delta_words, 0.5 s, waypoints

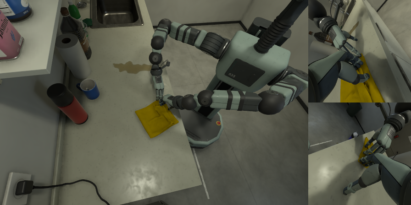R 76 743 494, -7 100 -2, 30 0 -96, 81, tips 12 -10 103, 18 89 104, 4 90 105, -11 91 103. L 123 735 396, -13 99 -7, 62 3 -79, 30, tips 13 -18 104, 17 -60 105, 3 -61 105, -11 -61 102. Camera 755, 6 87 49, 100 -7 0

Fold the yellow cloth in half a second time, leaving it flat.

R down 1 tipaway 0t500500500i500501500m501499500r500500500 L left 1 down 5 away 1 close 1t500500501i500500500m500500500r500500500
